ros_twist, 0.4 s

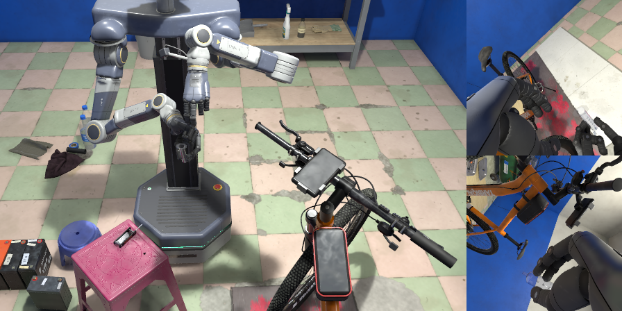R 481 69 975, 96 -16 -24, 18 98 6, 12, tips 15 31 125, 24 58 126, 6 59 125, -10 43 56, -22 42 51. L 470 100 1129, 0 0 -100, -100 9 0, 37, tips 15 -21 124, 24 -73 125, 6 -74 125, -10 -40 66, -21 -39 60. Camera 1557 160 1933, -75 5 -66, 5 100 2

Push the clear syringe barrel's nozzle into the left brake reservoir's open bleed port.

right_twist: {linear: {x: -0.031, y: 0.066, z: 0.097}, angular: {x: -0.20, y: -0.47, z: 0.15}}
right_gripper: {position: 0.000}
right_thumb: {thumb_x: 0.000, thumb_y: 0.000, thumb_z: 0.000}
right_index: {index_x: 0.000, index_y: 0.000, index_z: 0.000}
right_middle: {middle_x: 0.000, middle_y: 0.000, middle_z: 0.000}
right_ring: {ring_x: 0.000, ring_y: 0.000, ring_z: 0.000}
right_little: {little_x: 0.000, little_y: 0.000, little_z: 0.000}
left_twist: {linear: {x: 0.000, y: 0.000, z: 0.000}, angular: {x: 0.00, y: 0.00, z: 0.00}}
left_gripper: {position: 0.037}
left_thumb: {thumb_x: 0.000, thumb_y: 0.000, thumb_z: 0.000}
left_index: {index_x: 0.000, index_y: 0.000, index_z: 0.000}
left_middle: {middle_x: 0.000, middle_y: 0.000, middle_z: 0.000}
left_ring: {ring_x: 0.000, ring_y: 0.000, ring_z: 0.000}
left_little: {little_x: 0.000, little_y: 0.000, little_z: 0.000}
